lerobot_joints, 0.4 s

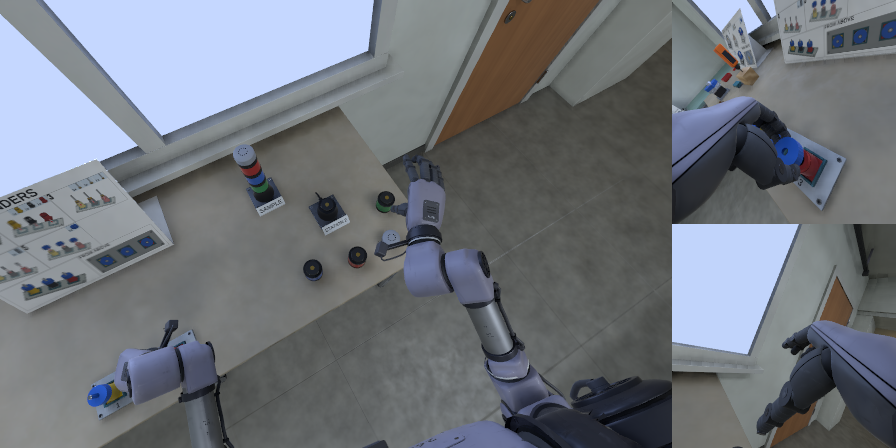R joints -19 14 140 148 50 -125, 457 -266 1124, 72 -12 -68, 57 -46 68, 96, tips 15 -12 123, 26 105 124, 5 106 125, -16 106 122, -40 102 103. L joints -20 6 119 -30 -87 71, 308 390 947, 0 0 -100, -34 -94 0, 37, tips 16 -20 124, 23 -72 125, 5 -72 125, -12 -43 56, -28 -40 51. Torso joints 598. Base. Camera 213 -19 1685, 34 -12 -93, -34 -94 0
{"right_j1.pos": -18.9, "right_j2.pos": 13.9, "right_j3.pos": 140.1, "right_j4.pos": 148.1, "right_j5.pos": 50.0, "right_j6.pos": -125.1, "right_grip.pos": 100, "right_thumb_x.pos": 15.0, "right_thumb_y.pos": -12.1, "right_thumb_z.pos": 123.1, "right_index_x.pos": 25.9, "right_index_y.pos": 105.4, "right_index_z.pos": 124.4, "right_middle_x.pos": 5.0, "right_middle_y.pos": 106.3, "right_middle_z.pos": 125.3, "right_ring_x.pos": -16.1, "right_ring_y.pos": 106.2, "right_ring_z.pos": 121.7, "right_little_x.pos": -39.7, "right_little_y.pos": 102.0, "right_little_z.pos": 103.2, "left_j1.pos": -19.8, "left_j2.pos": 5.7, "left_j3.pos": 119.0, "left_j4.pos": -30.0, "left_j5.pos": -87.3, "left_j6.pos": 71.0, "left_grip.pos": 39, "left_thumb_x.pos": 15.6, "left_thumb_y.pos": -20.0, "left_thumb_z.pos": 124.1, "left_index_x.pos": 22.7, "left_index_y.pos": -71.7, "left_index_z.pos": 125.1, "left_middle_x.pos": 5.0, "left_middle_y.pos": -72.4, "left_middle_z.pos": 124.9, "left_ring_x.pos": -11.8, "left_ring_y.pos": -42.8, "left_ring_z.pos": 55.8, "left_little_x.pos": -27.8, "left_little_y.pos": -40.4, "left_little_z.pos": 50.7, "t1.pos": 597.8, "forward.pos": 0.0, "left.pos": 0.0, "turn_left.pos": 0.0}

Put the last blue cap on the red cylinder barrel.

{"right_j1.pos": -18.9, "right_j2.pos": 13.9, "right_j3.pos": 140.1, "right_j4.pos": 148.1, "right_j5.pos": 50.0, "right_j6.pos": -125.1, "right_grip.pos": 100, "right_thumb_x.pos": 15.0, "right_thumb_y.pos": -12.0, "right_thumb_z.pos": 123.1, "right_index_x.pos": 25.9, "right_index_y.pos": 105.4, "right_index_z.pos": 124.4, "right_middle_x.pos": 5.0, "right_middle_y.pos": 106.3, "right_middle_z.pos": 125.3, "right_ring_x.pos": -16.1, "right_ring_y.pos": 106.2, "right_ring_z.pos": 121.8, "right_little_x.pos": -39.7, "right_little_y.pos": 102.0, "right_little_z.pos": 103.2, "left_j1.pos": -20.2, "left_j2.pos": 5.5, "left_j3.pos": 116.3, "left_j4.pos": -30.3, "left_j5.pos": -84.6, "left_j6.pos": 72.5, "left_grip.pos": 23, "left_thumb_x.pos": 17.5, "left_thumb_y.pos": -39.1, "left_thumb_z.pos": 120.0, "left_index_x.pos": 21.8, "left_index_y.pos": -62.5, "left_index_z.pos": 123.2, "left_middle_x.pos": 5.0, "left_middle_y.pos": -63.3, "left_middle_z.pos": 122.2, "left_ring_x.pos": -11.7, "left_ring_y.pos": -42.8, "left_ring_z.pos": 55.8, "left_little_x.pos": -27.4, "left_little_y.pos": -39.7, "left_little_z.pos": 51.4, "t1.pos": 597.8, "forward.pos": -0.1, "left.pos": 0.0, "turn_left.pos": 0.0}
